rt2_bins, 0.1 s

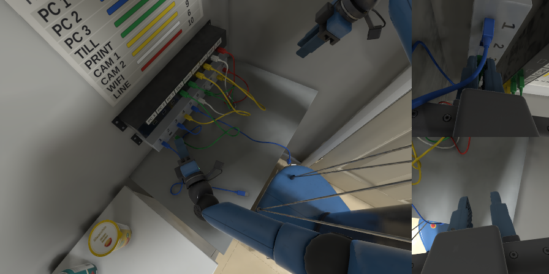R 385 -258 1043, 47 14 -87, 31 -95 1, 28. L 583 155 899, 86 -52 0, 0 0 100, 11. Base. Camera 308 269 1464, 34 -29 -90, -81 -57 -13

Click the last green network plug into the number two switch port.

0 128 128 128 128 128 128 180 128 128 128 128 128 128 255 128 128 128
